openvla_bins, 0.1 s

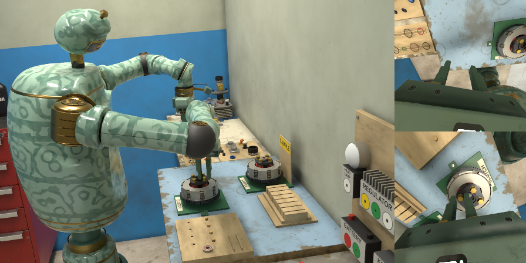R 24 143 1408, 7 95 30, -97 0 24, 19. L -36 -18 1600, 7 95 31, -21 32 -93, 45. Base. Camera 1519, -7 -95 -31

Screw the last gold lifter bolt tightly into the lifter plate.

128 129 128 125 91 116 43 128 128 128 128 128 128 105 128 128 128
